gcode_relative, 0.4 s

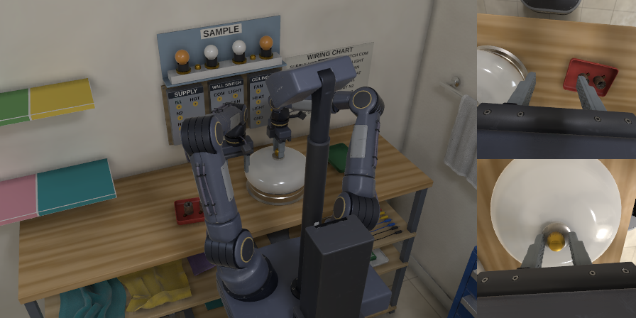R 516 -148 1024, 0 1 -100, -100 -1 0, 36. L 387 66 1082, 0 0 -100, 0 100 0, 62. Base. Camera -819 460 2042, 77 -26 -58, -34 -94 -3

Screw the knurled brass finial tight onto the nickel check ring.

T1 G91 G1 X0.5 Y0.6 Z-0.2 A-0.2 B0.1 C48.0 S36.2
